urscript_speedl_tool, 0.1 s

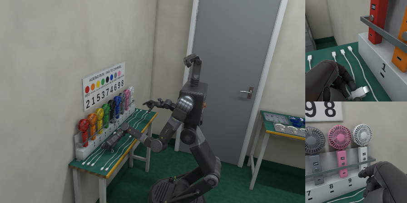R -4 867 1923, -74 66 -10, -41 -34 85, 72, tips 15 -12 123, 15 106 124, 6 44 74, -10 40 66, -21 39 60. L -301 992 1437, -55 82 19, 39 4 92, 4, tips 18 -33 106, 18 -60 108, 6 -44 66, -10 -42 58, -22 -41 53. Base. Camera 1023, 3 38 92, 100 -7 0

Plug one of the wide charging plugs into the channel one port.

speedl(in_tool([0.000, 0.000, 0.000, 0.00, 0.00, 0.00]), a=5) # right
rq_move(64) # right
set_thumb([0.000, 0.000, 0.000]) # right
set_index([0.000, 0.000, 0.000]) # right
set_middle([0.000, 0.000, 0.000]) # right
set_ring([0.000, 0.000, 0.000]) # right
set_little([0.000, 0.000, 0.000]) # right
speedl(in_tool([0.053, -0.047, 0.075, 0.13, 0.04, -0.29]), a=5) # left
rq_move(253) # left
set_thumb([0.000, 0.000, 0.000]) # left
set_index([0.000, 0.000, 0.000]) # left
set_middle([0.000, 0.000, 0.000]) # left
set_ring([0.000, 0.000, 0.000]) # left
set_little([0.000, 0.000, 0.000]) # left
set_base([0.000, 0.000, 0.00])
